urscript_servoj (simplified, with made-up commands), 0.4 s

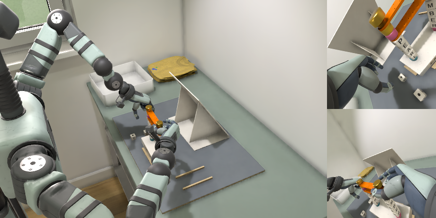R joints 80 65 90 120 5 -4 -17, 477 -55 953, -15 97 -21, 99 15 0, 18, tips 13 18 104, 13 61 105, 5 37 62, -8 34 55. L joints 140 25 36 125 38 14 -10, 483 140 861, 0 1 -100, -99 14 0, 31, tips 13 -10 104, 13 -69 105, 6 -36 62, -8 -34 55. Torso joints 613. Base. Camera 187 -862 1629, 29 76 -58, 91 -40 -7
right: servoj([1.3929, 1.1316, 1.5748, 2.1025, 0.0840, -0.0778, -0.2923])
right: rq_move(196)
right: set_thumb([0.013, 0.018, 0.104])
right: set_index([0.013, 0.061, 0.105])
right: set_middle([0.005, 0.037, 0.062])
right: set_ring([-0.008, 0.034, 0.055])
left: servoj([2.4461, 0.4304, 0.6360, 2.1819, 0.6659, 0.2455, -0.1668])
left: rq_move(158)
left: set_thumb([0.013, -0.010, 0.104])
left: set_index([0.013, -0.069, 0.105])
left: set_middle([0.006, -0.036, 0.062])
left: set_ring([-0.008, -0.034, 0.055])
set_torso([0.613])
set_base([0.000, 0.000, 0.0000])

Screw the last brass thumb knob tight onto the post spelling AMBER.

right: servoj([1.4584, 1.2364, 1.5872, 2.0620, 0.1287, -0.2270, -0.2493])
right: rq_move(166)
right: set_thumb([0.013, 0.011, 0.104])
right: set_index([0.013, 0.067, 0.105])
right: set_ring([-0.008, 0.034, 0.054])
left: rq_move(157)
left: set_thumb([0.013, -0.009, 0.104])
set_base([0.000, 0.000, 0.0003])
